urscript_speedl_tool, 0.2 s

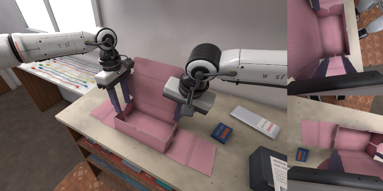R 121 382 330, -1 96 26, -87 -14 48, 0. L -82 388 400, 13 99 -6, -50 1 -87, 51. Base. Camera 469, 0 64 76, 100 0 0

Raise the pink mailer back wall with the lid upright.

speedl(in_tool([0.064, -0.087, -0.090, 0.01, -0.01, 0.04]), a=5) # right
rq_move(254) # right
speedl(in_tool([0.000, 0.000, 0.000, 0.00, 0.00, 0.00]), a=5) # left
rq_move(151) # left
set_base([0.000, 0.000, 0.00])
